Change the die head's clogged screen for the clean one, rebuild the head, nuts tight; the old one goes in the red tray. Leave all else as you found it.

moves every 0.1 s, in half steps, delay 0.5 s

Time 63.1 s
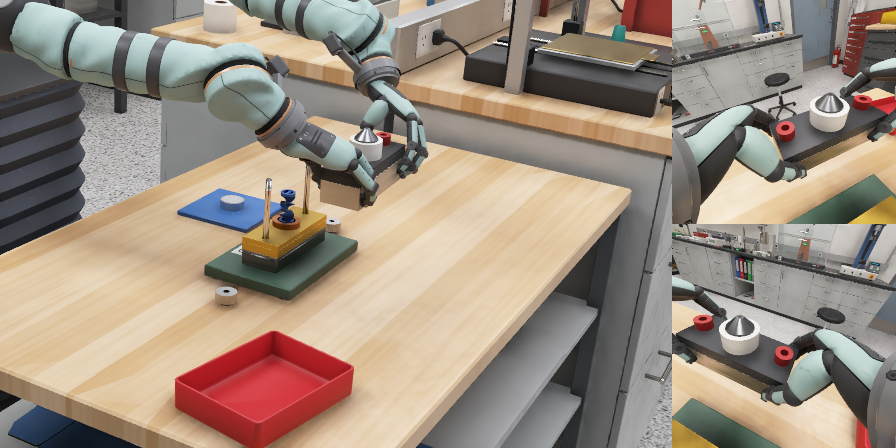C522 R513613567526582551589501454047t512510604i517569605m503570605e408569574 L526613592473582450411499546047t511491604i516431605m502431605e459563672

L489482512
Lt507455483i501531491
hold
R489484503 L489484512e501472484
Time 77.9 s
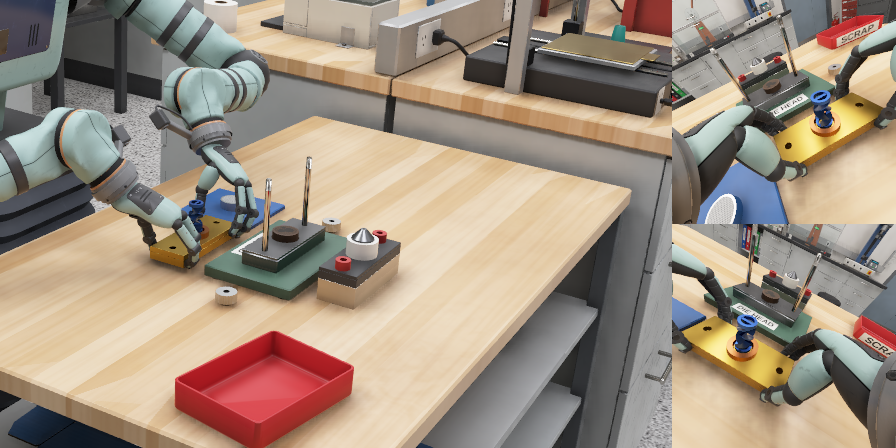C522 R458649587517592535589500455048t513508605i518568605m503569605e366626548 L471649613482592465411500545047t513490605i518430605m503430605e471619712

Rt500499500i500501500m500501500 Lt500501500i500499500m500500501
Rt500499500i500501500m499501501 Lt500501500i500499500m500499501
Rt500499500i500502500m499502501 Lt500501500i500498500m499498501
R499500499t500499500i500502500m499503501 L500502503t500501500i500497500m499496501
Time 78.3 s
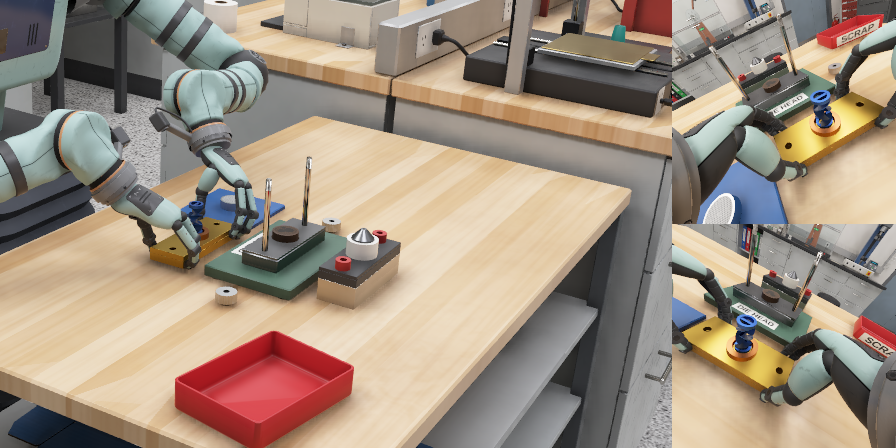C522 R458649587518592535589500455048t513508605i518568605m503569605e366626548 L471649613483592465411500545048t513490605i518430605m503430605e470619712

R492486488t500496499i500506500m499507501 L505490513t500504499i500495500m499493501
R486466474i500504500m499508501 L512472525i500496500m499492501
R486440465499500501500t501500500i500501500m500504501 L517452537t500501500i500499500e521464533
R493426469494500503500t500502500i500498500m501499500 L516440547501500499500i500502500m500501500e523452540
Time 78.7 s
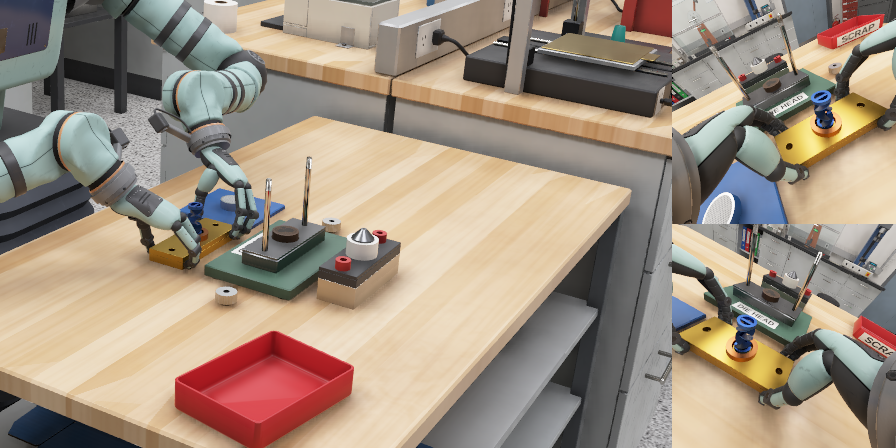C522 R458649587518592535589499455052t513505605i518570605m504569604e366627548 L471649613483592465411501545052t513494605i518429606m504430604e470619712

R522428496486500506500t500503500m501496500 L510442545510500495500t500498501i500503500m500504500
R555436526478500512500t500503500 L506450541518500492500t500498500m500505500
R572444539474500514500m500498500 L503458538524502489500t500498500
R576446545471500514500 L497462536525502488500
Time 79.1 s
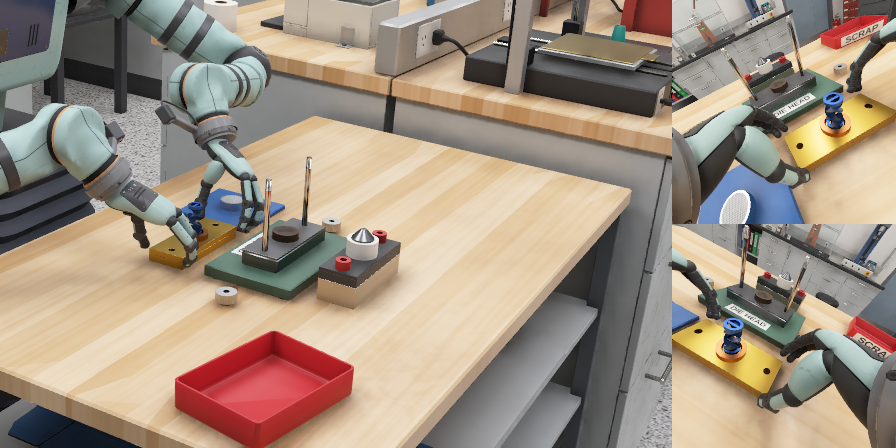C522 R456643582517592535589500455061t513502604i518574605m503576605e364621543 L474644618482592465411500545061t513497604i518424606m503422606e473615717

R577446546471500514500 L492464533526502486500
R577452543474502511500 L491470530526502486500
R579472532480502506500 L493486529525500488500
R580496519489500503500 L492504523519500491500
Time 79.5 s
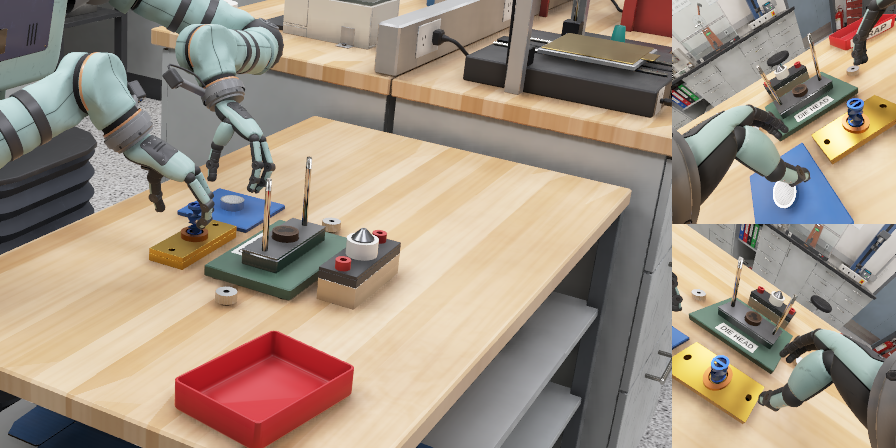C522 R466629584510597521589501455055t513505604i518573605m504573605e384611543 L476633627488596476411500545055t513495604i518427606m503427606e478604720

R565522506 L496526513511500494500
R545538498 L497542506
R525540496 L497538500
R511532494 L496528499
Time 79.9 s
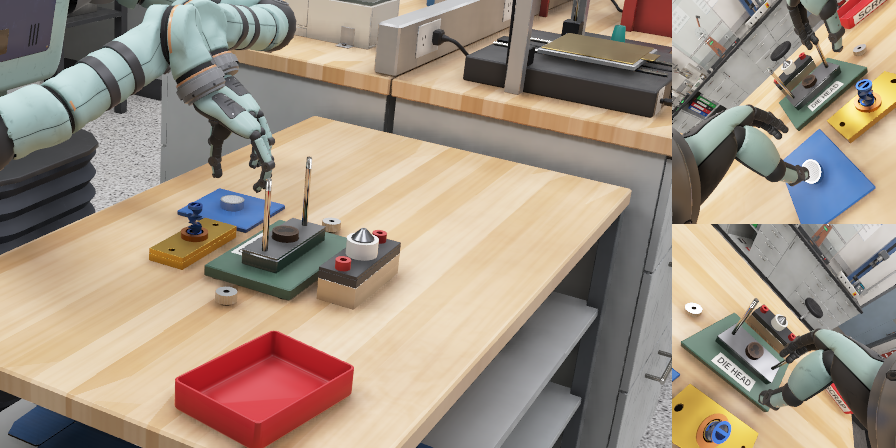C522 R484620593500600501589500454054t513506604i518573605m504573605e409599556 L475628635498600495411500546055t513494604i518427606m503427606e481595717

R501518496 L497514500
L497502500
hold
hold
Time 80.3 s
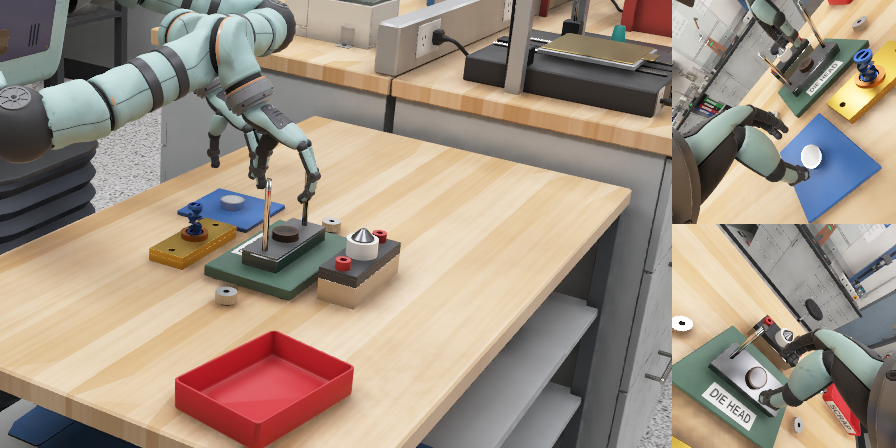C522 R495627593499600499589500454054t513506604i518573605m504573605e414600563 L475636637500600500411500546055t513494604i518427606m503427606e480599718

hold
hold
hold
L496496499
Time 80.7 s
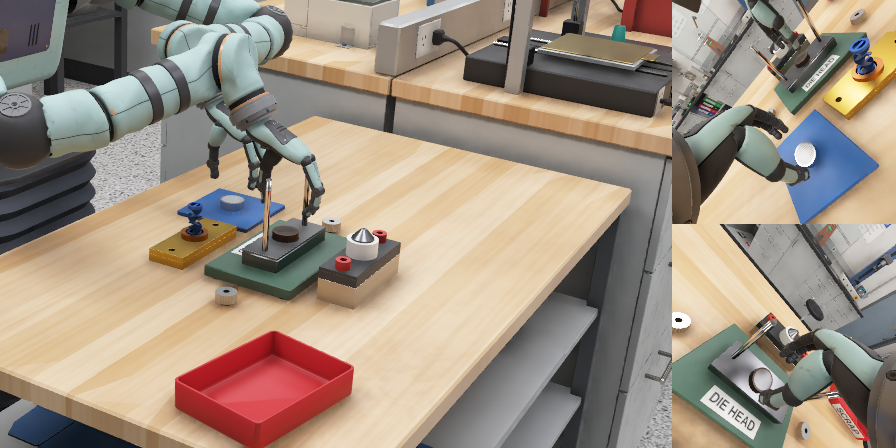C522 R496630593500600500589500454054t513506604i518573605m504573605e413601563 L475638637500600500411500546055t513494604i518427606m503427606e479600718

hold
L499496499
hold
L497496500
R497498500t500504500i500498500m500497500
R499512499t500506500i500495500m500495500
R499524499m500495500
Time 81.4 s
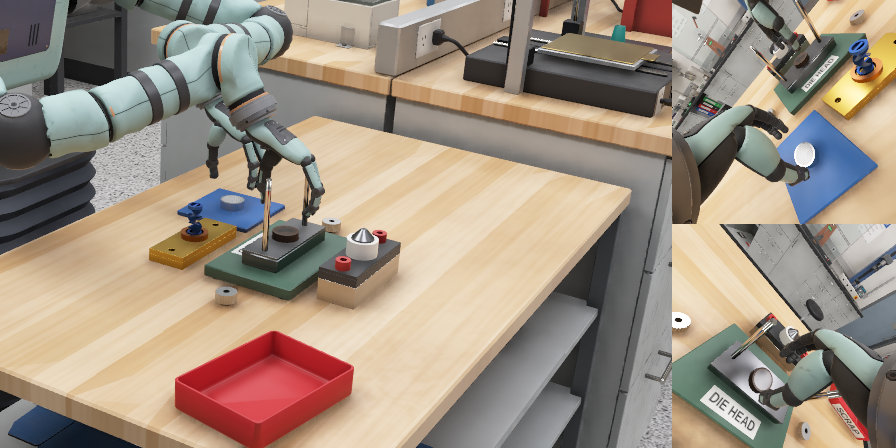C522 R496630593500600500589500454054t513506604i518573605m504573605e413601563 L475638637500600500411500546055t513494604i518427606m503427606e480600718

R497530500t500505500i500495500m500495500
R497530500t500504500i500495500m500495500
R497524500t500504500i500495500m500495500
R497516500t500504500i500495500m500495500
R497506500t500504500i500495500m500495500
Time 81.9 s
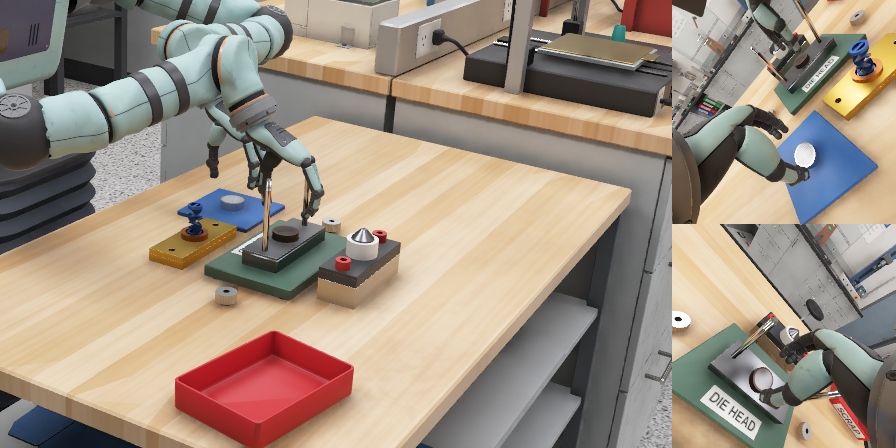C522 R496632593500600500589500454047t513510604i518570605m504569605e413603563 L475638637500600500411500546055t513494604i518427606m503427606e480600718

R497500500i500494500m500495500
Rt500499500i500494500m500495500
Rt500502500i500498500m500500499
Rt500508499i500497499m500500499
